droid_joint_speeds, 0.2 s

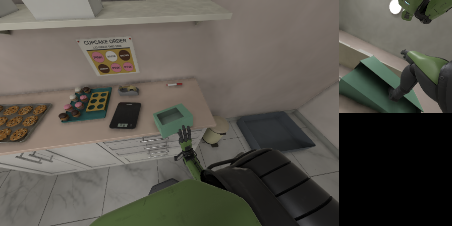R joints -10 4 64 93 -1, 397 -177 77, 94 3 35, -35 7 94, 96, tips 15 9 116, 27 143 97, 5 147 108, -18 145 97. Torso joints 799. Base. Camera 119 -25 645, 56 -20 -80, -34 -94 0

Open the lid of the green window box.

[0.10, -0.03, 0.06, -0.40, 0.02, 0.00, 0.000, 0.000, 0.000, 0.000, 0.000, 0.000, 0.000, 0.000, 0.000, 0.000, 0.000, 0.000, 0.000, 0.000, 0.000, 0.00]
